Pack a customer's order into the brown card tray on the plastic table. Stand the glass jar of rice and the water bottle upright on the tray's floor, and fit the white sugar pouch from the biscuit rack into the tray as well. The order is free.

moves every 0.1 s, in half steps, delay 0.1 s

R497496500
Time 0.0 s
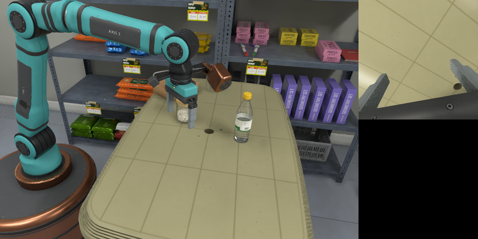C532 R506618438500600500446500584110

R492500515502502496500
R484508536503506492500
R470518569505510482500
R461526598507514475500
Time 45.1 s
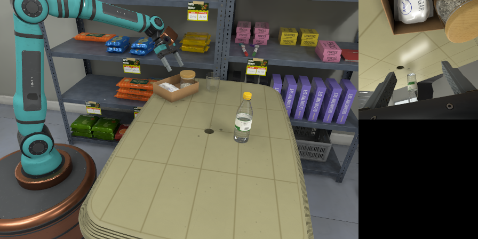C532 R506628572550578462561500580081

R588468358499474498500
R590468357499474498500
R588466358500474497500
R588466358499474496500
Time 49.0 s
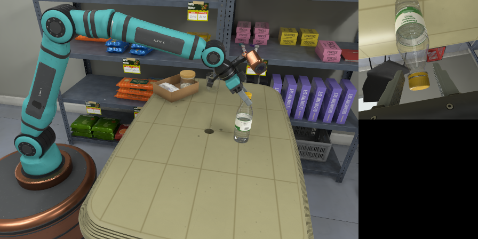C532 R573626486564577493511500599042

R498496501500500500491
hold
R496496501499500498491
hold
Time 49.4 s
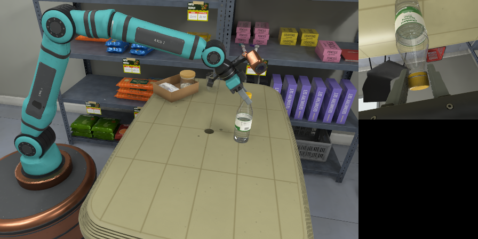C532 R573626486564577493511500599031

hold
R497498500500500500500
R497498500500500500491
hold
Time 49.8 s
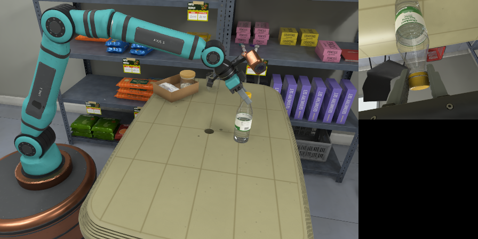C532 R573626486564576493511500599031

hold
R497474500
R497448500
R497412500
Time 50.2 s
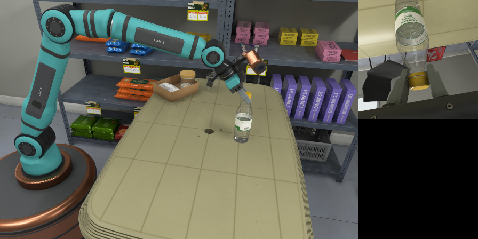C532 R573624486564577493511500599031

R497388500
R497378503
R495376507
R484386527499496498500
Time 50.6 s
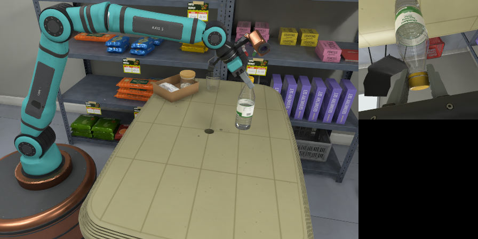C532 R573605486564577493511500599031

R471398552499492498500
R453430586500488500500
R443460611502484499500
R437488625502482499500
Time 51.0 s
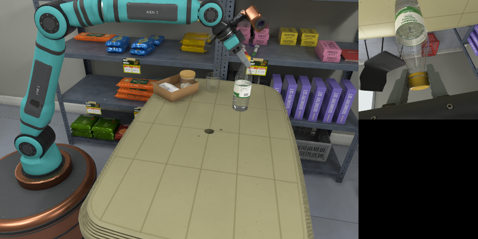C532 R566592499564577497505501600031

R437494628502480499500
R434496628500482500500
R434498628501482502500
R432498629500482500500
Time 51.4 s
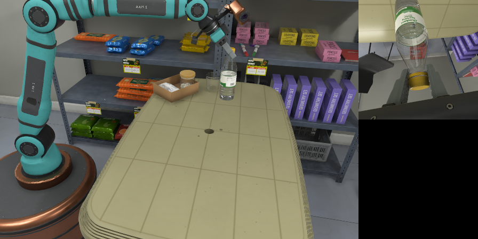C532 R556592521565576504494501600031

R434500628501480502500
R434500628500480500500
R434498628501480502500
R434498628500480500500
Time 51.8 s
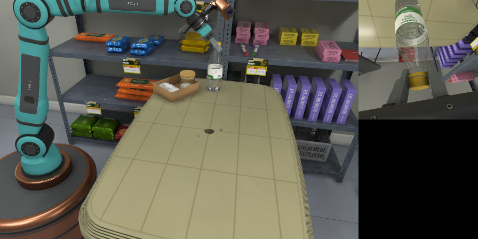C532 R544592543564576511482501598031

R432498629501480502500
R435498629502482499500
R434500630503482500500
R435498629502482499500
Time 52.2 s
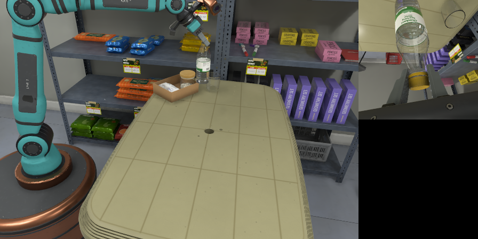C532 R533593566562576518472501596031

R432498629501480502500
R434498628500480500500
R432498629500480500500
R434500628500480500500
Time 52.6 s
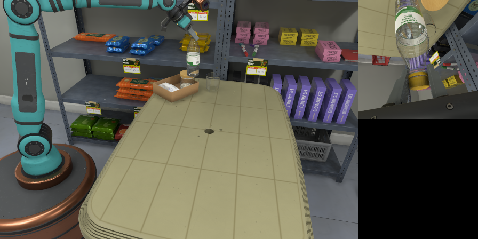C532 R522593588560576525461501592031

R434500628501480502500
R437500619501482502500
R442498610503484500500
R452498590502486499500
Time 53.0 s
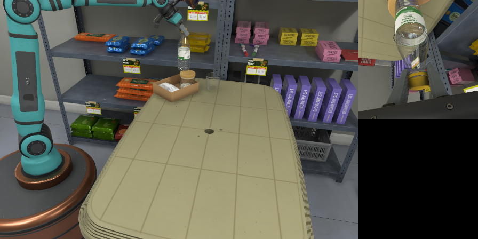C532 R511594610556577531451501587031

R463498570502488499500
R478496541
R489496518
hold
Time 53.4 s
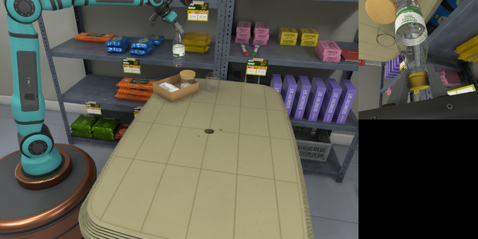C532 R506594619555576534447501585031

hold
hold
hold
hold
